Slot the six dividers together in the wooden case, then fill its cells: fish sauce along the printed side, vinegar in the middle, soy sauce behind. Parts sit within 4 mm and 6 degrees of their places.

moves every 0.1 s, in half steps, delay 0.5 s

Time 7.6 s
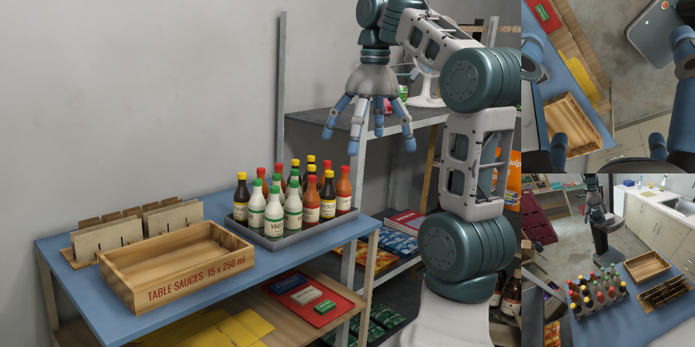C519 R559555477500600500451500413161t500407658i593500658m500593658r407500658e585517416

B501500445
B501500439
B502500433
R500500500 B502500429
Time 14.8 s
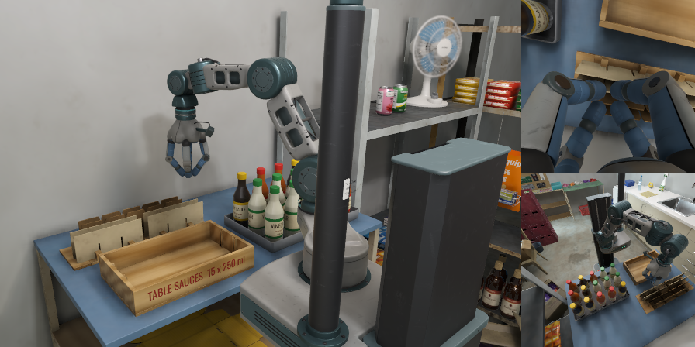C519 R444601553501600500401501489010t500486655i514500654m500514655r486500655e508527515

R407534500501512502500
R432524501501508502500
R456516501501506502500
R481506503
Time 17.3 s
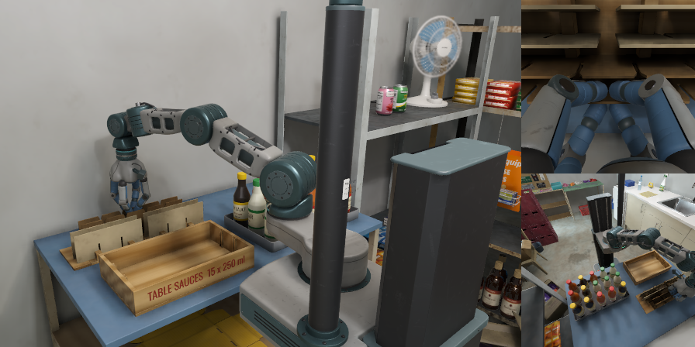C519 R402631553500600500400500508010t500486658i515500658m500515658r485500658e465557519

R500472500t500527480e501500502
R500448500i461500466
R502426499r540500466
R506410493t500526481
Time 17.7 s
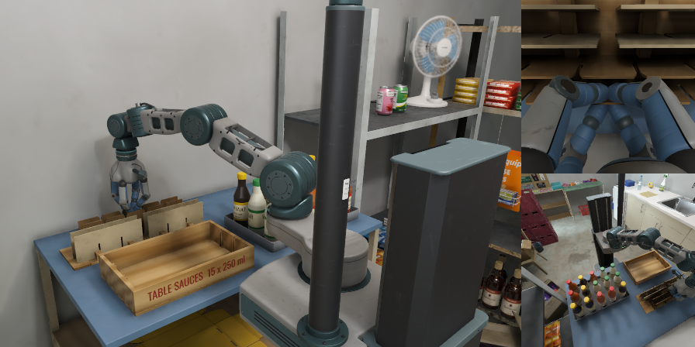C519 R402631553500600500400500508004t500489656i511500657m500512657r488500657e465557519

R512412485501498498500e502460478
R523434475e517448474
R531464461e537442477
R547486446
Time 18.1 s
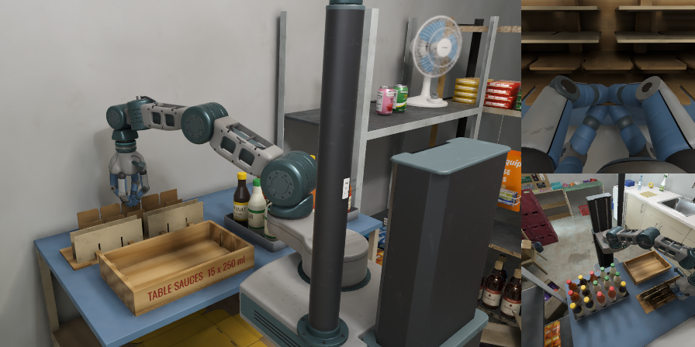C519 R402622553499600500400499508002t500490655i510500656m500511656r489500656e466556519

R559498433
R566502422
R567502418499500498500
R567504418499500496500
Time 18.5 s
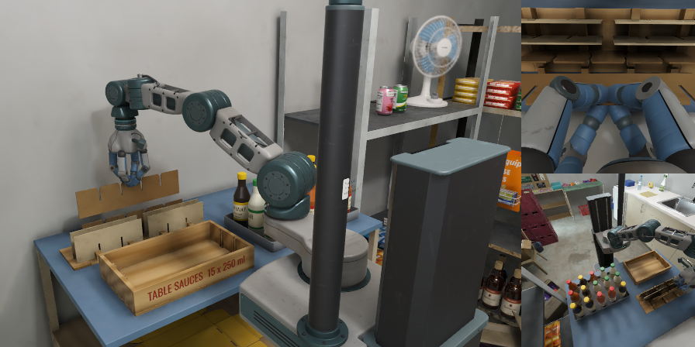C519 R405607549500600501400500507002t500490655i510500656m500511656r489500656e468547515

R566504420501500496500
R566506420501500496500
R566508422501500496500
R561512427501500496500
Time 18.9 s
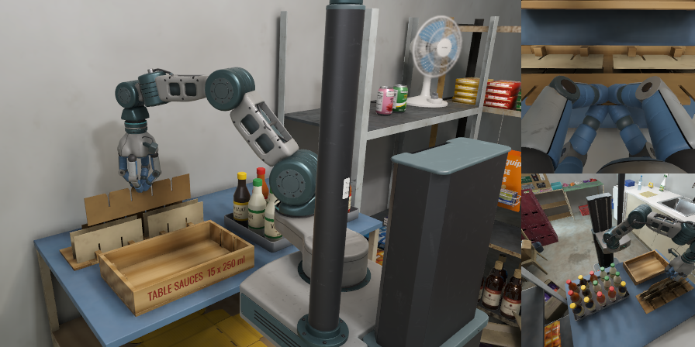C519 R418606534500600501400500507002t500490655i510500656m500511656r489500656e483533508

R554514436499500496500
R537516454499500496500
R521514475
R507510489
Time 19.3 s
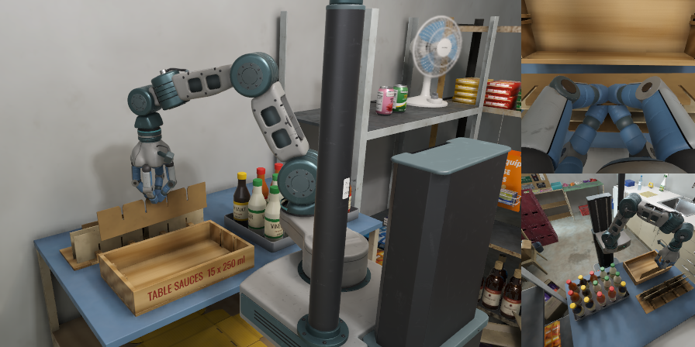C519 R432607517502600503400501508002t500490655i510500656m500511656r489500656e497524500

hold
R500500500
hold
hold
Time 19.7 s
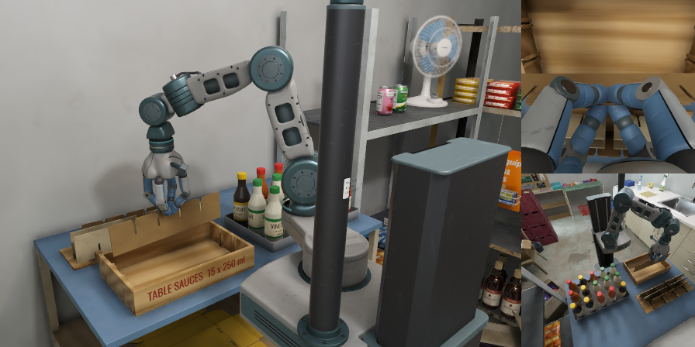C519 R443611505504600504400503508002t500490655i510500656m500511656r489500656e507520496

R500506500502500501500
R501512498503502503500
R501520498
R500522500t500526482i461500465r540500465
R499518498
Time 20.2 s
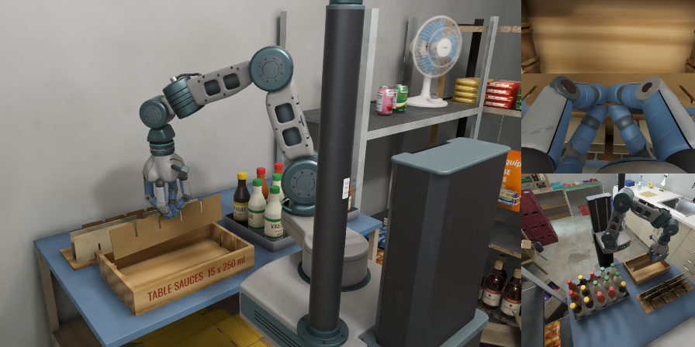C519 R443611504504600503400504508002t500490655i510500656m500511656r489500656e507520496

R495510495
R497504497
R498504499498500501500
R500510500497500505500
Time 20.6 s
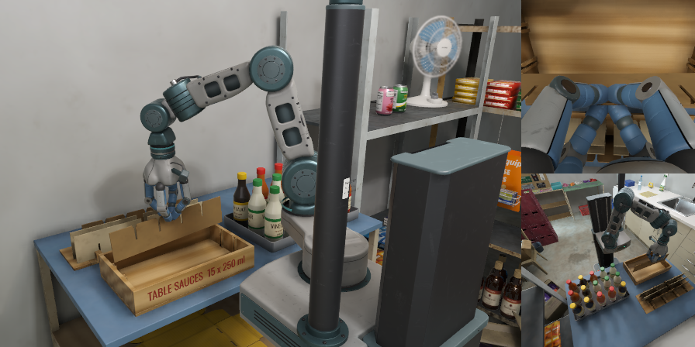C519 R443614504503600505400502509002t500490655i510500656m500511656r489500656e507520495

R502516501497500505500
R503516503497500505500
R503514503497500503500
R501508502
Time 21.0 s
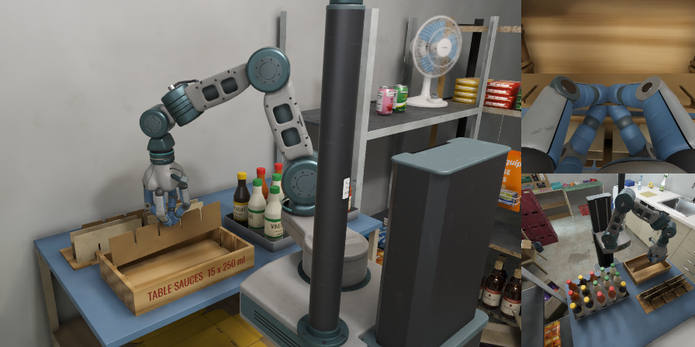C519 R443617503503600505400503509002t500490655i510500656m500511656r489500656e505520495

R500502500498500501500
R500500500
hold
R500502500
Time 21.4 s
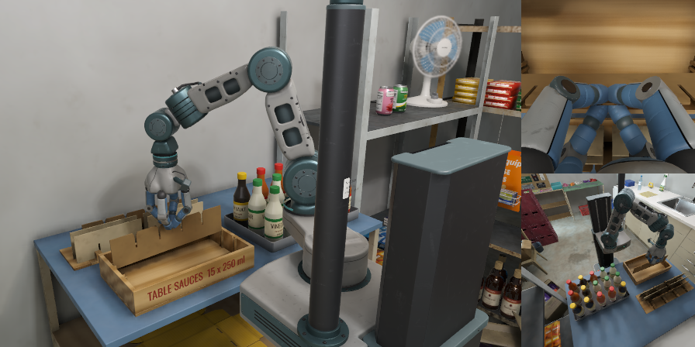C519 R443619504500600502400500509002t500490655i510500656m500511656r489500656e506520496

R502516501
R501532502
R502542501t500525483m499460465
R502542501
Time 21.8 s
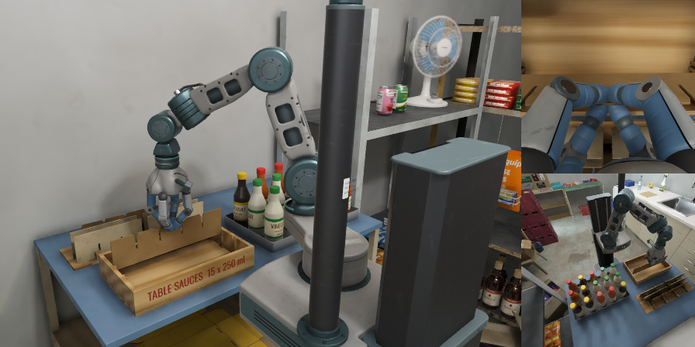C519 R443620504499600501400499509002t500490655i510500656m500511656r489500656e507520497

R502532501
R500520500t500519487i468500475m499468475r532500475
R500510500t500507496i488500493m500488493r512500493
Rt500499500i501500500m500501500r499500500
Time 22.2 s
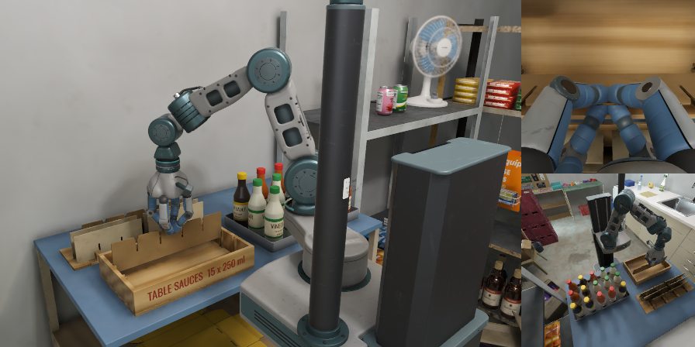C519 R443624504499600501400499508002t500490655i510500656m500511656r489500656e505521497

Rt500497500i503500500m500503500r497500500
Rt500495500i505500500m500505500r495500500
Rt500490501i510500500m500509500r491500500
Rt500489501i511500500m500510500r490500500
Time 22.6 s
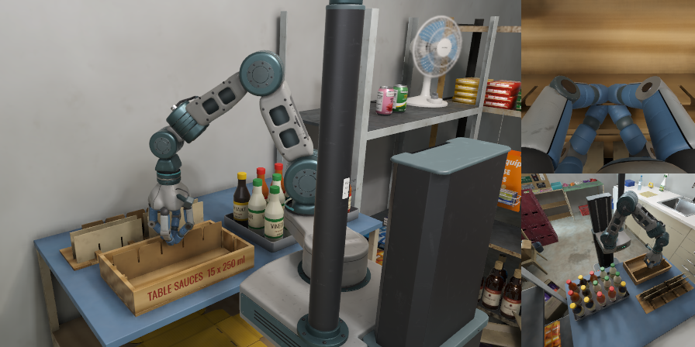C519 R443631504499600501400499509003t500490656i510500656m500511656r489500656e502523498

Rt500494501i507500501m500506501r493500501
Ri502500501r498500501
hold
hold
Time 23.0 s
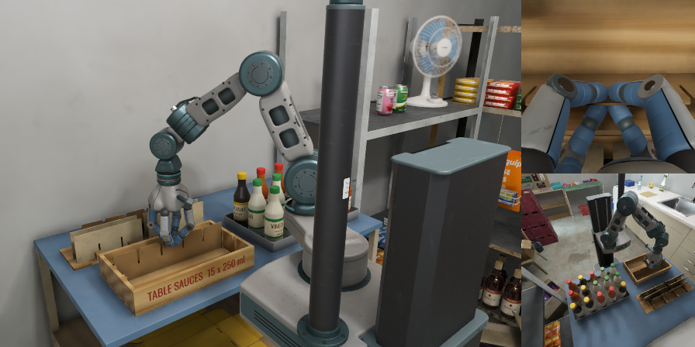C519 R443631504499600501400499509010t500486656i514500657m500514656r486500657e502523498

hold
R500486500
R500470500
R500452500
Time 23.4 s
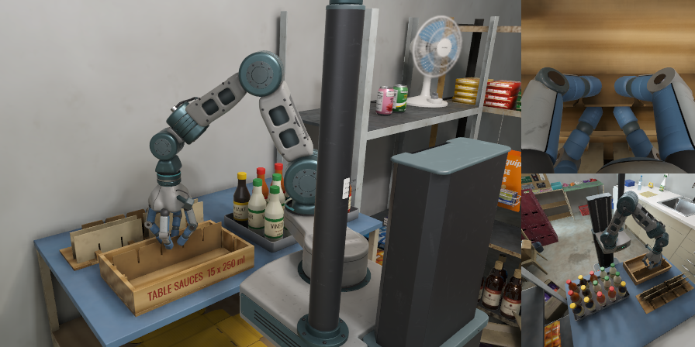C519 R443631504499600501400499509027t500477657i523500657m500523657r477500657e502523498

R497442503
R482452520
R464470542t500504500i496500500m500496500r504500500
R446486564501500498500t500506497i489500495m500489495r511500495
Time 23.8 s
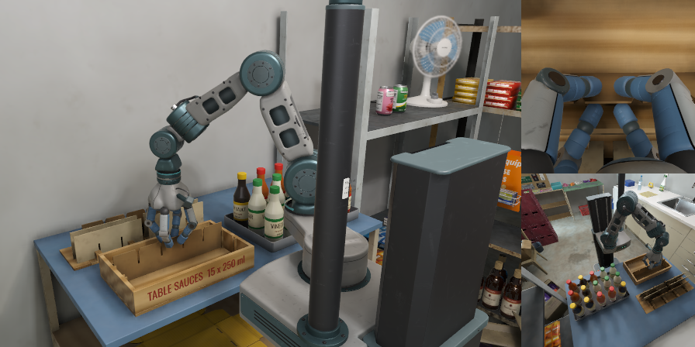C519 R443629504499600501400499509027t500477657i523500658m500523657r478500658e502522498

R434492578t500503500i497500500m500497500r503500500e440532530
R429494583501500498500t500508497i487500494m500487494r513500494e435540535
R430498585t500500502i503500502m500503502r497500502
R429500583500498500500t500504498i492500496m500492496r508500496
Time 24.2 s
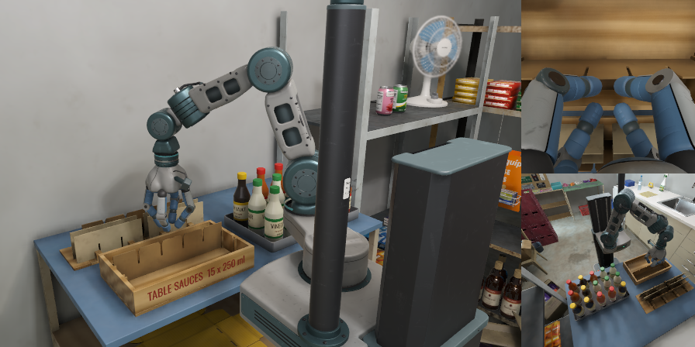C519 R441619507498600501400498509027t500477657i522500658m500523657r478500658e506520497

R429500583t500496502i506500503m500506503r493500503
R434500580
R440500571
R456500550t500499501
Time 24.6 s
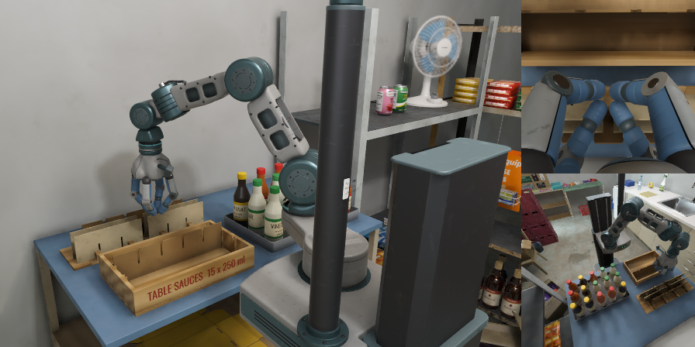C519 R427617524500600500400500508010t500484655i513500654m500513654r487500654e494527503

R471502532
R486500515
hold
hold
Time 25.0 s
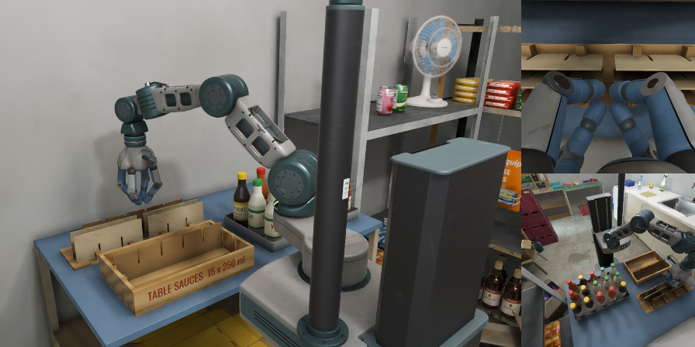C519 R413617541501600500400501507017t500482657i516500656m500517656r483500656e479537511

hold
R500516500
R499532502500502500500
R499542502
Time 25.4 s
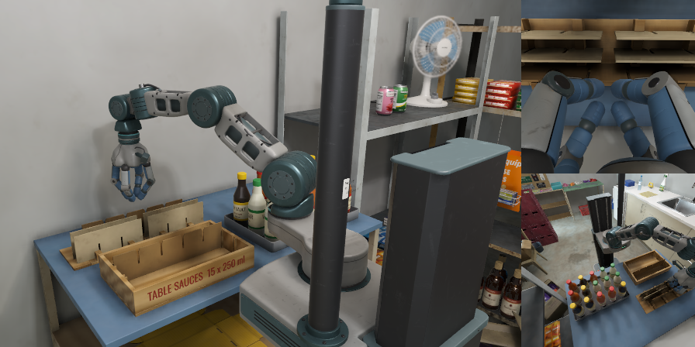C519 R407617547500600500400500508019t500481658i518500657m500518657r481500657e471545514

R500544500
R501540498
R500532500
R500520500
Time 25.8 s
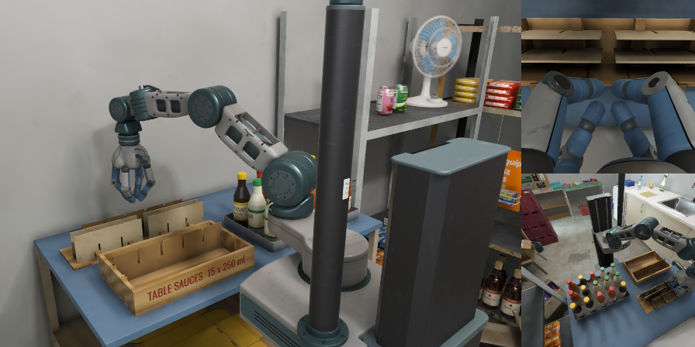C519 R407619547500600500400500508019t500481658i518500657m500518657r481500657e471545514

R500512500t500505500i496500500m500496500r504500500
R500508500
Rt500505500i496500500m500496500r504500500
R500502500t500506500i495500500m500496500r504500500
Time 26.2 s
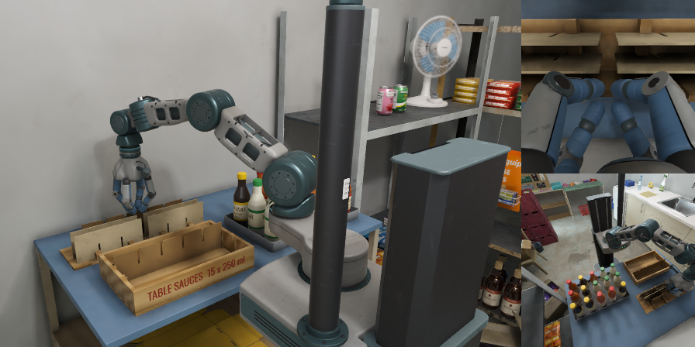C519 R407628547500600500400500508019t500481658i518500657m500518657r481500657e470547515

Rt500504500m500495500r505500500
Rt500501499i499500500m500499500r501500500
Rt500512493i483500490m500482490r517500490
R500500500t500523484i467500476m500467476r533500476
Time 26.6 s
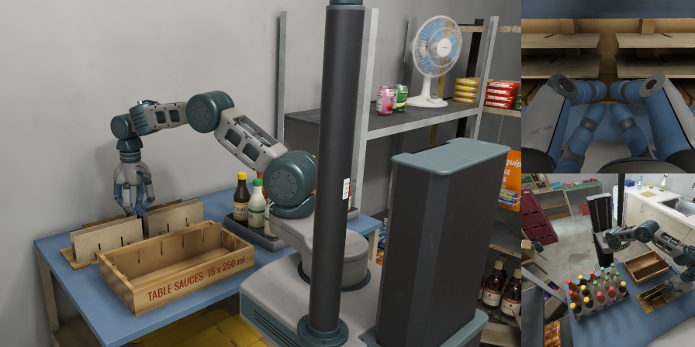C519 R407630547500600500400500508011t500485658i515500657m500516657r484500657e470548516

R500486500t500530477i458500463m500458463r542500463
R500468500t500529479i460500465m500460465r539500466
R500440500t500527480m500461466
R500416500r538500467
R506404493
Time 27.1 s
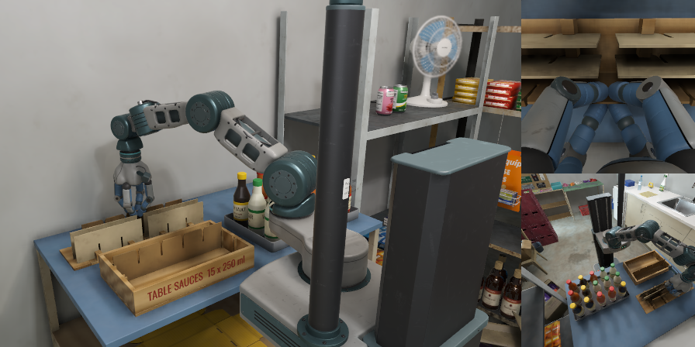C519 R407631547500600500400500509007t500488658i512500657m500513658r487500657e470548516

R515410483
R530440464
R545474446e555454479
R560492431r536500469
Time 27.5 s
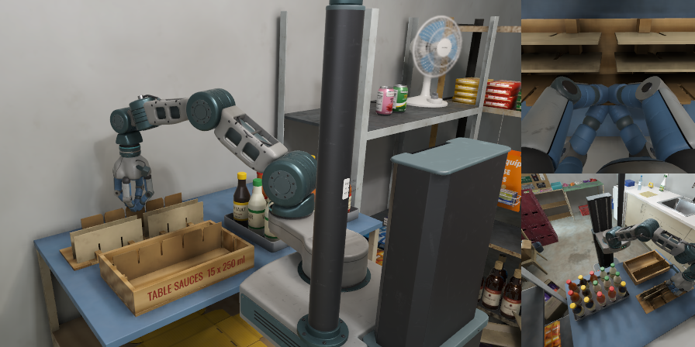C519 R407624547500600500400500509001t500490656i510500656m500511656r490500655e471546515

R570500421
R572504414
R572504414499500498500
R572502414499500496500
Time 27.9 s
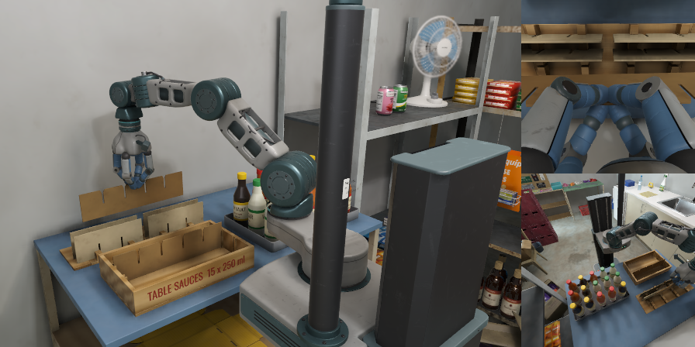C519 R410607543500600501400500508001t500491656i510500656m500510656r490500655e475538511

R572504414
R572506414501500496500
R572508415501500496500
R567510418501500496500
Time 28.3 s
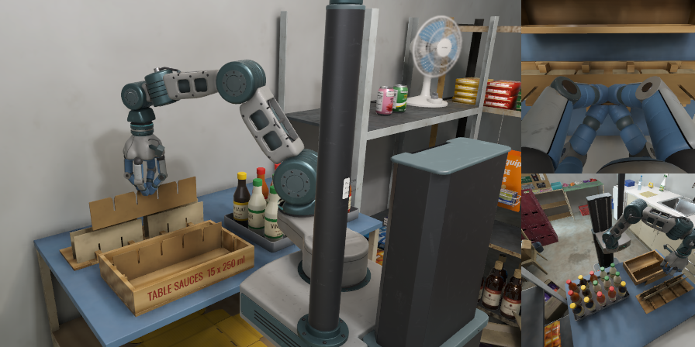C519 R424606527499600501400499508002t500490656i510500656m500511656r490500655e492527504

R561514427501500496500
R543516447499500496500
R525516469
R508512486
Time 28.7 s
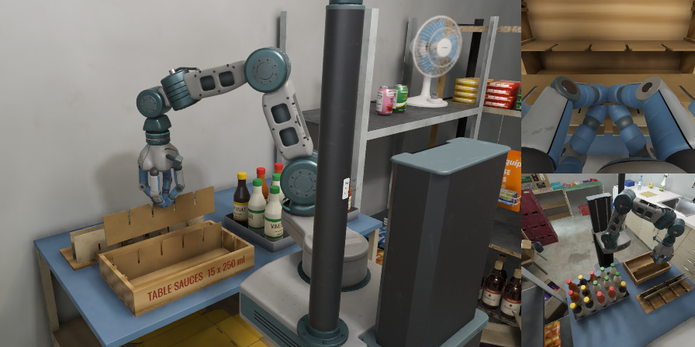C519 R440607509501600502400501509002t500490656i510500656m500511656r489500655e507520497

R501504496
hold
hold
R502506501
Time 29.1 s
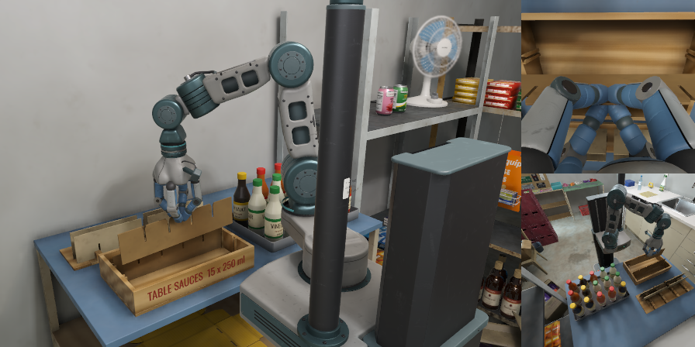C519 R452610494503600504400502509002t500490656i510500656m500511656r489500655e517517493

R502512501
R502520501500498500500
R500524500
R497518497
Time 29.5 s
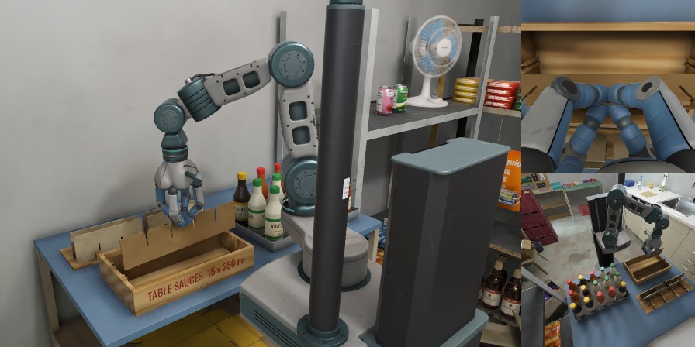C519 R453611492504600503400503509002t500490656i510500656m500511656r489500655e517517493

R493508494
R497504497
R500506500498500501500
R502510501497500503500
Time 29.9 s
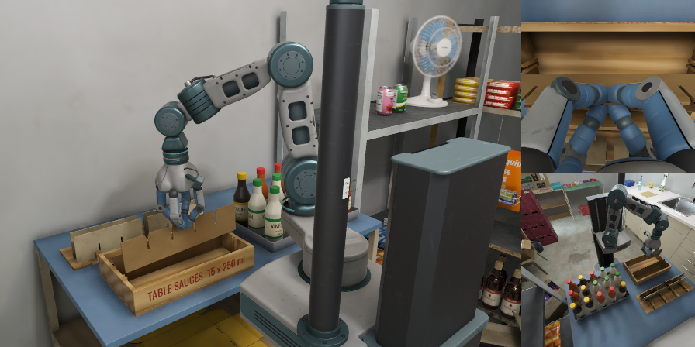C519 R454614492504600503400503508002t500490656i510500656m500511656r489500655e516517493

R503514503497500505500
R503516503497500505500
R503514503497500505500
R501508502
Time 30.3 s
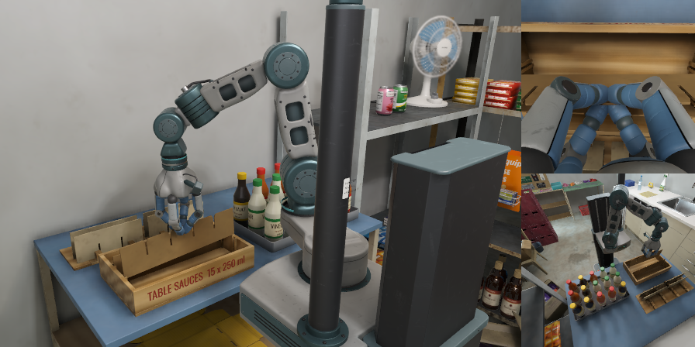C519 R453617491504600503400503508002t500490656i510500656m500511656r489500655e514518493

R502502501
Rt500527481i461499465m501461466r537499469
hold
R500502500
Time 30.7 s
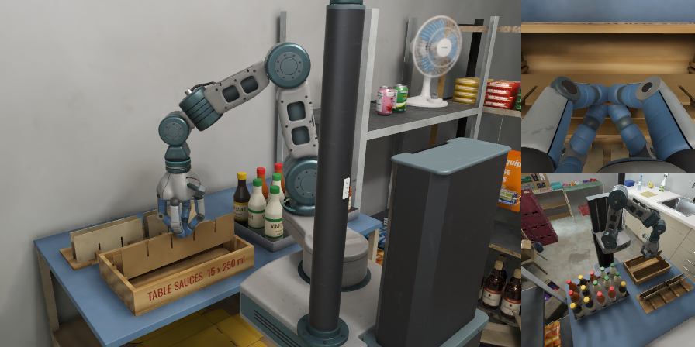C519 R453619492501600500400501508002t500490656i510500656m500511656r490500655e515518494

R500516500i461499465m501461466r537499469
R501532502i461499465m501461466r537499469
R501542502i461499465m501461466r537499469
R500542500i461499465m501461466r537499469
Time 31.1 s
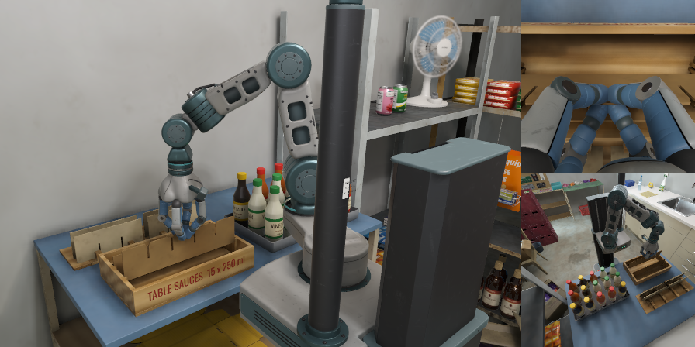C519 R454620492499600500400499508002t500490656i510500656m500511656r490500655e516518494

R500532500i461499465m501461466r537499469
R500518500t500521486i468499475m501469476r530499478
R502508501t500507496i488500493m500488493r511500494
Rt500499500i501500500m500501500r499500500
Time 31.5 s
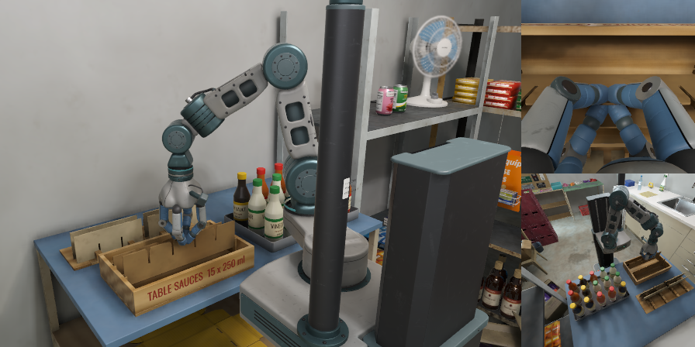C519 R454625492500600500400500508002t500490656i510500656m500511656r489500655e514518494

R500502500t500497500i503500500m500503500r497500500
Rt500495500i505500500m500505500r495500500
Rt500490500i509500500m500509500r490500500
Rt500489501i511500501m500511501r489500501
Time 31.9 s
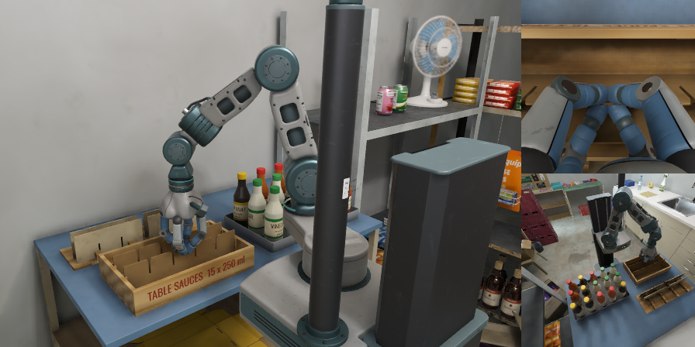C519 R454631492500600500400500508002t500490656i510500656m500511656r489500655e509519494

Rt500493501i507500501m500507501r493500501
Rt500498501i503500501m500502501r498500501
Rt500501500
hold
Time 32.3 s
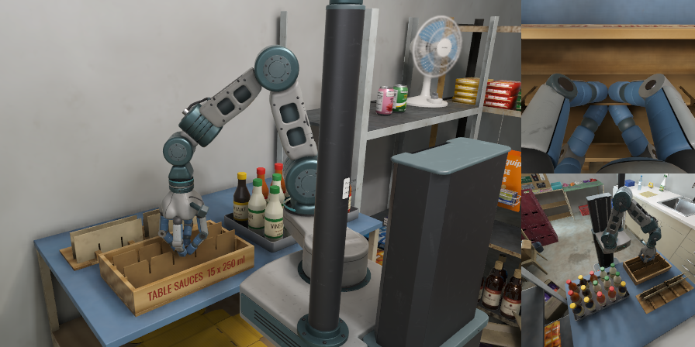C519 R454631492499600500400499508012t500485656i515500656m500515656r485500656e509519494

Rt500501500
hold
R500498500
R500486500
R500470500
R500450500
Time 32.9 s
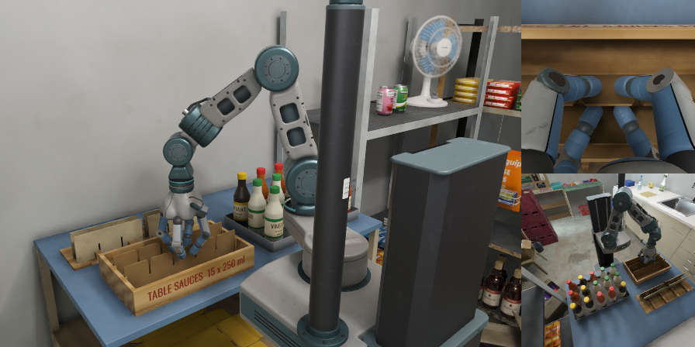C519 R454631492499600500400499508026t500477657i523500658m500522657r477500657e509519494

R495438503
R473450516499500498500
R445468529t500504500i496500500m500496500r504500500
R418482543t500507497i489500495m500489495r510500496
R406488550t500503500i496500500m500497500r503500500
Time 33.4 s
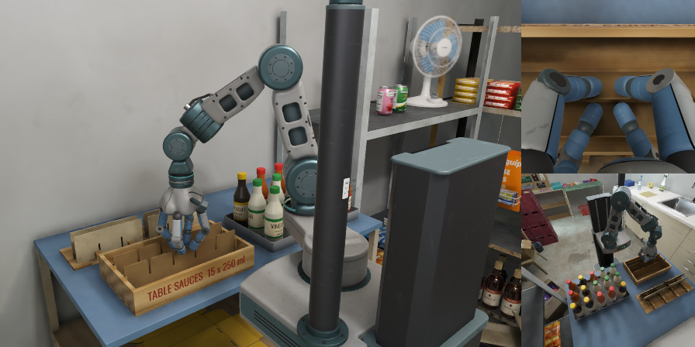C519 R454627492499600500400499508026t500478657i523500658m500522657r477500657e511519494

R401492553t500507497i488500495m500488495r511500495
R399494554502500501500t500497502i503500502m500503502r497500502e415538517
R399496554t500505497i492500496m500492496r509500496
R401496555t500496502i506500503m500506503r495500503
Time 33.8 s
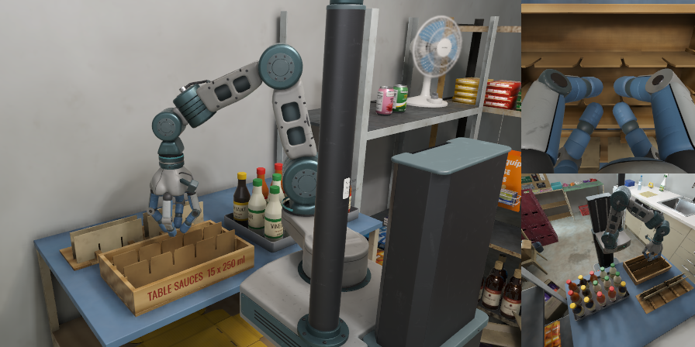C519 R446617496500600499400500508022t500480657i521500657m500520657r479500657e512518495

R399496552
R399498552t500496502
R404498549
R412498545
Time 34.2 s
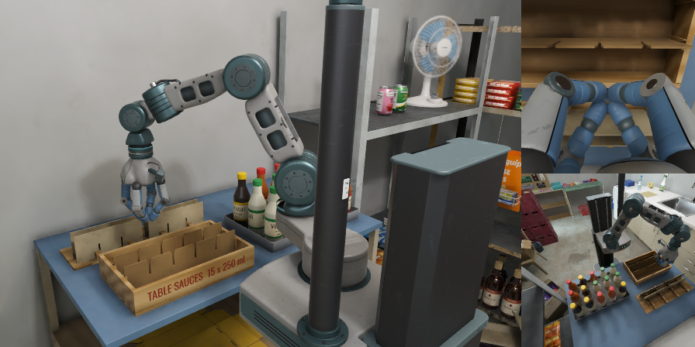C519 R425615508501600499400501508011t500484656i514500655m500514655r485500655e493524498

R433500534
R459500520
R481498509
hold
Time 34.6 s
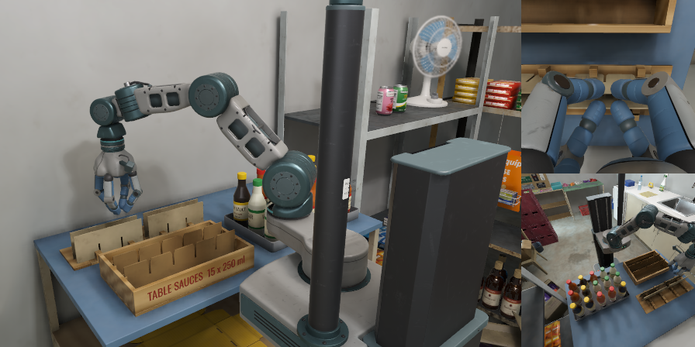C519 R403614519501600499400501508018t500481657i518500657m500518657r482500657e474536501

hold
hold
R503518497502500501500
R506538493
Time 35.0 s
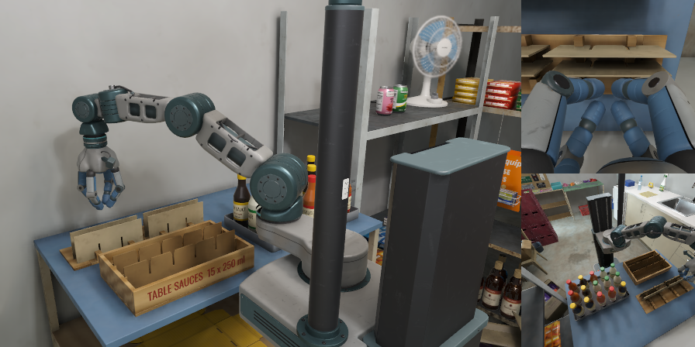C519 R391614526501600499400501508018t500481657i519500658m500518658r482500657e460548503

R506550493
R503554495
R501550496
R501538498
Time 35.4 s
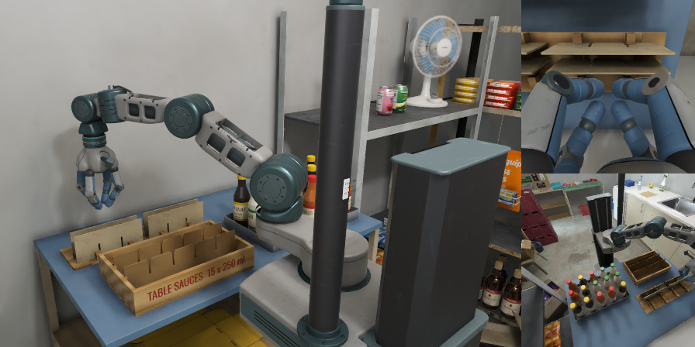C519 R391614526500600499400500508018t500481657i519500658m500518658r482500657e459549503

R500524500
R502514501t500504500i495500500m500495500r505500500
R500508500
R500504500t500505500i495500500m500495500r505500500
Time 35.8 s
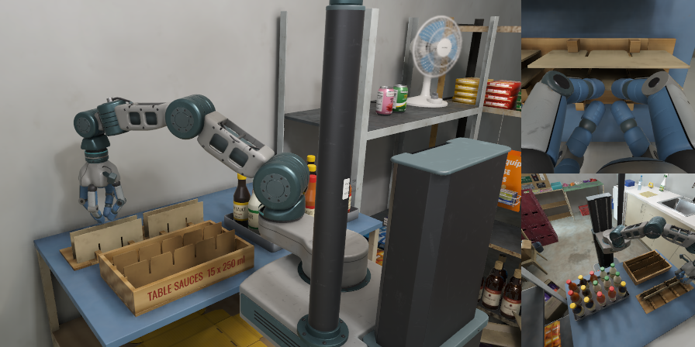C519 R392625524501600500400501508018t500481657i519500658m500518658r482500657e460549503

R500502500t500505500i495500500m500495500r505500500
Rt500505500i499500500m500499500r501500500
Rt500510494i483500490m500483490r517500490
Rt500520486i467500476m500467476r533500476
